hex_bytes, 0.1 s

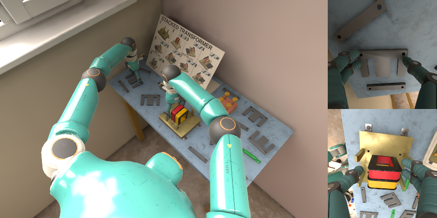R 9 821 525, 6 100 -3, 62 -1 79, 74, tips 0 -46 145, 12 44 147, -12 45 147. L -210 893 798, -1 100 1, 46 2 -89, 82, tips 0 49 145, 12 -51 147, -12 -49 146. Base. Camera 916, -5 84 54, 100 6 0

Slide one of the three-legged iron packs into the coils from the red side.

8008008008008008006A08008008008008008008008008008008008008008008007CE80070E7C48008BE7E78008BE7E7800800800
